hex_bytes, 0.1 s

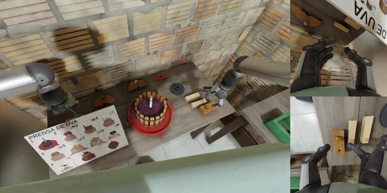R 418 737 437, -9 99 -4, -39 0 92, 44, tips 0 -32 144, 23 102 130, 0 30 146, -23 103 129. L -394 601 323, -32 91 27, -64 0 -77, 27, tips 0 23 145, 23 -22 146, 0 -21 147, -23 -21 147. Base. Camera 873, 0 84 54, 100 0 0

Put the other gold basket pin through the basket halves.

7FA7FD80D800800800A60800800800800800800800800800800800800800800800800800800C7B800800800800800800800800800800800800800800800
